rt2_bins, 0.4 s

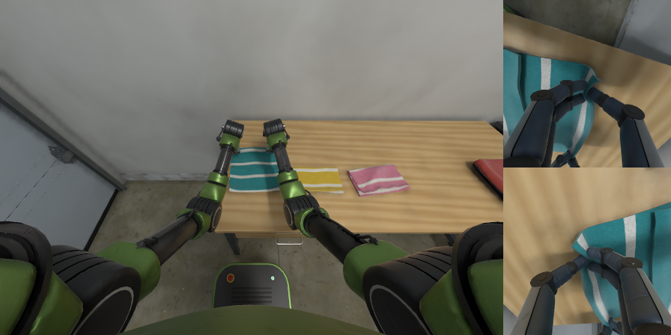R 725 -101 841, 6 0 -100, -99 15 -6, 0, tips 0 -7 143, 12 7 144, -12 7 144. L 716 88 841, 7 0 -100, 98 18 6, 0, tips 0 9 143, 12 -8 144, -12 -8 145. Base. Head 0 54. Camera 108 0 1534, 58 0 -82, 0 -100 0

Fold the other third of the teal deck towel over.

0 107 127 148 129 111 128 255 128 128 128 128 128 128 128 128 128 107 127 149 128 111 128 255 128 128 128 128 128 128 128 128 128 128 128 128 128 128
